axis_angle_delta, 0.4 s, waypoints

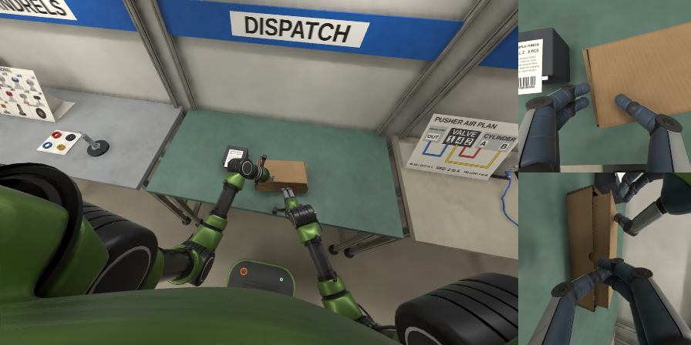R 478 -35 979, 84 33 -42, 39 15 91, 0, tips 0 0 141, 12 -1 144, -12 -3 143. L 556 89 972, 53 4 -85, -16 -98 -14, 35, tips 0 23 140, 12 -28 145, -12 -30 145. Base. Camera 92 10 1780, 50 10 -86, 19 -98 0

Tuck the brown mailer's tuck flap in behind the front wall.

right position: 0.2 0.0 0.0; rotation: -0.41 0.91 0.00 0.2; thumb: 0.0 2.0 -1.4; index: 0.0 -1.9 -1.2; middle: 0.0 -1.5 -1.0
left position: -0.7 0.1 -2.6; rotation: 0.97 0.24 -0.06 10.4; gripper: 5.2; thumb: 0.0 1.7 0.6; index: 0.0 0.0 0.0; middle: 0.0 0.1 0.0
base: 0.0 0.0 0.0
